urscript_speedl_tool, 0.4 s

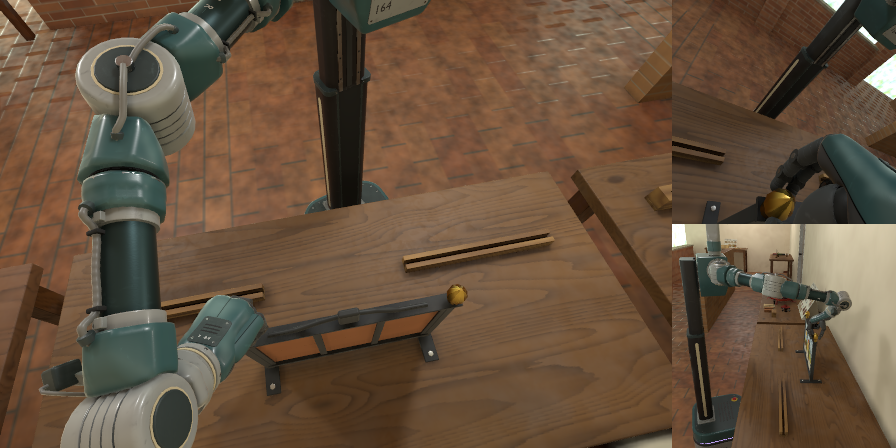R -163 501 100, -1 100 1, 21 -1 98, 21, tips 14 28 124, 24 64 125, 6 64 125, -10 40 65, -21 39 58. Base. Camera 775, -3 87 50, 100 3 0

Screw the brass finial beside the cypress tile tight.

speedl(in_tool([0.001, 0.003, -0.001, -0.01, 0.01, 1.83]), a=5)
rq_move(239)
set_thumb([0.001, 0.003, -0.001])
set_index([0.000, -0.003, -0.002])
set_middle([0.001, -0.002, -0.002])
set_ring([0.000, 0.000, -0.007])
set_little([0.000, 0.003, -0.003])
set_base([0.000, 0.000, 0.000])
